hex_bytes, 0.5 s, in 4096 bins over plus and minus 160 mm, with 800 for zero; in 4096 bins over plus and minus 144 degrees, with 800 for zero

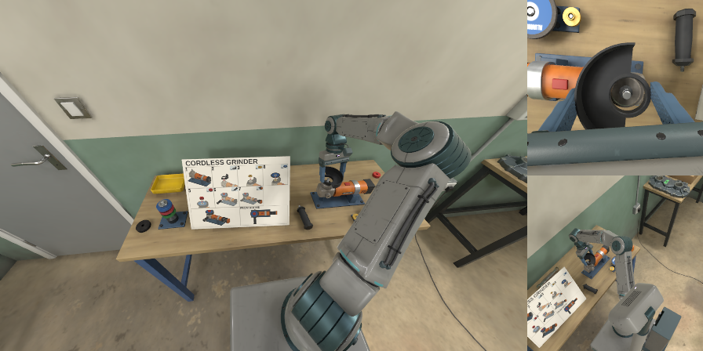R 295 546 549, 9 95 -30, -96 0 -27, 83. Base. Camera 702, 0 70 72, 100 0 0

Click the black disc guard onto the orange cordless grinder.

7A67EE9137FE8037FF56E800800800
